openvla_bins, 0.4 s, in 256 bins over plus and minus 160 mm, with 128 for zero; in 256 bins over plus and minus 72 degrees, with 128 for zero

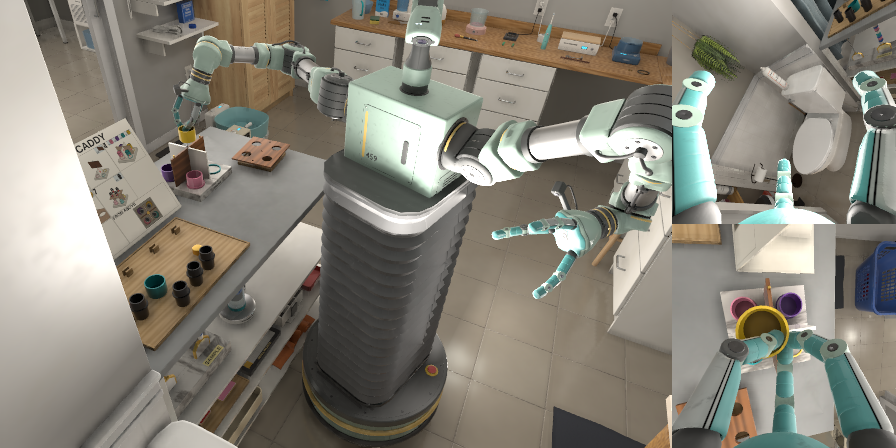R -472 -303 1455, -40 86 31, -57 -50 65, 0, tips 0 -8 147, 6 5 145, -6 5 146. L 355 52 880, -94 32 -14, -26 -37 89, 142, tips 0 82 147, 71 -41 147, -71 -41 147. Base. Camera 897, 5 -78 -63

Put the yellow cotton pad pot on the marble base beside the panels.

104 122 179 128 133 131 0 128 129 128 129 128 128 127 127 128 128 128 128 128 128 128 255 128 128 128 128 128 128 128 128 128 128 128 128
